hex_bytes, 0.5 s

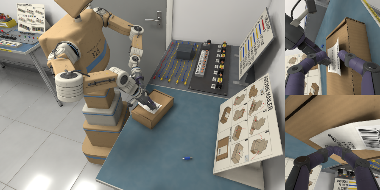R 8 713 660, 52 84 16, -29 0 96, 0, tips 0 -4 145, 0 7 146. L -60 690 719, 16 36 -92, -36 89 29, 21, tips 0 19 146, 0 -18 146. Base. Camera 1643, -5 69 73, 100 8 0

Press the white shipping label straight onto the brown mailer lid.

800800800800800800FFF80080080080080080085884F78F800800800D6B800800800800800800800800800
